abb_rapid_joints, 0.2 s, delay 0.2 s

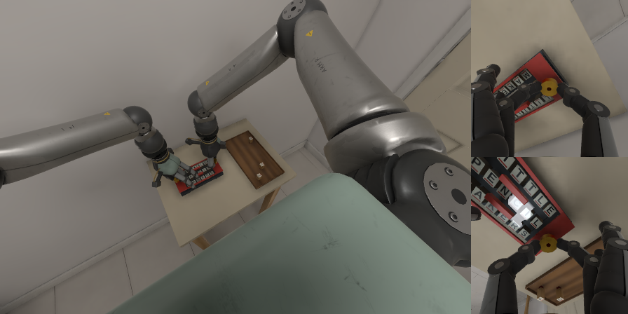R joints 104 25 -132 102 -53 2 -159, 513 -172 874, 4 -3 -100, 80 -59 5, 20, tips 0 -21 145, 23 78 145, 0 16 147, -23 78 145. L joints 88 8 -109 82 -69 4 33, 514 -2 874, -5 -4 -100, 66 75 -7, 20, tips 0 19 145, 23 -77 145, 0 -18 146, -23 -78 145. Torso joints 785. Base. Head -31 56. Camera 118 -38 1500, 48 -29 -83, -52 -85 0
T_ROB_R: MoveAbsJ [103.6,25.0,-132.2,102.5,-53.3,2.0,-159.1], vmax, fine, tool0;
T_ROB_R: g_MoveTo 20.0;
T_ROB_R: Set_thumb [0.0,-21.2,144.6];
T_ROB_R: Set_index [23.0,77.9,145.5];
T_ROB_R: Set_middle [0.0,16.4,146.5];
T_ROB_R: Set_ring [-23.0,78.3,144.7];
T_ROB_L: MoveAbsJ [88.2,8.3,-108.9,82.4,-69.1,4.1,32.9], vmax, fine, tool0;
T_ROB_L: g_MoveTo 20.0;
T_ROB_L: Set_thumb [0.0,19.4,144.5];
T_ROB_L: Set_index [23.0,-77.3,145.1];
T_ROB_L: Set_middle [0.0,-18.3,146.1];
T_ROB_L: Set_ring [-23.0,-77.9,144.8];
Set_torso [785.0];
Set_base [0.0,0.0,0.0];
Set_head [-31.4,55.7];

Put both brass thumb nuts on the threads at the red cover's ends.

T_ROB_R: MoveAbsJ [102.9,24.8,-132.4,102.0,-52.8,1.5,-159.4], vmax, fine, tool0;
T_ROB_R: g_MoveTo 5.4;
T_ROB_R: Set_thumb [0.0,-6.1,139.0];
T_ROB_R: Set_index [23.0,78.2,145.0];
T_ROB_R: Set_middle [0.0,-5.2,136.7];
T_ROB_R: Set_ring [-23.0,78.0,144.9];
T_ROB_L: MoveAbsJ [87.5,8.0,-109.3,81.6,-68.7,3.7,32.5], vmax, fine, tool0;
T_ROB_L: g_MoveTo 5.2;
T_ROB_L: Set_thumb [0.0,5.8,139.0];
T_ROB_L: Set_index [23.0,-77.4,145.0];
T_ROB_L: Set_middle [0.0,3.8,137.1];
T_ROB_L: Set_ring [-23.0,-78.0,144.7];
Set_base [0.0,0.1,0.0];
